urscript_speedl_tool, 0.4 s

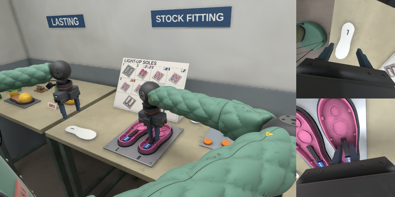R -19 539 766, 0 100 0, 84 0 -55, 22. L -401 460 898, 0 100 0, 50 0 87, 71. Base. Camera 574, -3 42 91, 100 8 0

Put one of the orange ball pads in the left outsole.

speedl(in_tool([0.034, 0.073, -0.125, 0.00, -0.01, 0.00]), a=5) # right
rq_move(148) # right
speedl(in_tool([0.001, 0.000, 0.000, 0.00, 0.00, 0.00]), a=5) # left
rq_move(90) # left
set_base([0.000, 0.000, 0.000])
